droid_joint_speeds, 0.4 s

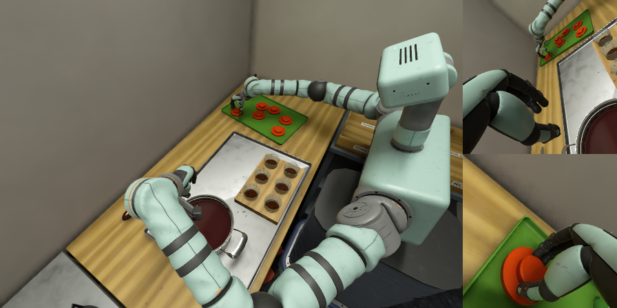R joints 80 41 -56 51 68 -71 65, 751 -256 25, 0 0 -100, 97 -24 0, 36, tips 13 14 105, 18 63 106, 3 62 105. L joints 55 85 -12 87 153 -100 -16, 520 358 264, 10 -14 -98, -37 91 -17, 27, tips 12 -19 105, 17 -58 105, 4 -59 105. Torso joints 157. Base. Camera 246 563 772, 36 -54 -76, -84 -54 -2

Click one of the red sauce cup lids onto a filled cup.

[0.01, 0.01, 0.01, 0.02, 0.02, -0.03, 0.01, 0.77, 0.001, 0.028, -0.009, 0.000, -0.024, -0.005, 0.000, -0.016, -0.004, 0.00, 0.00, 0.00, 0.00, 0.00, 0.00, 0.00, 0.67, 0.000, 0.000, 0.000, 0.000, 0.000, 0.000, 0.000, 0.000, 0.000, 0.000, 0.000, 0.000, 0.000]
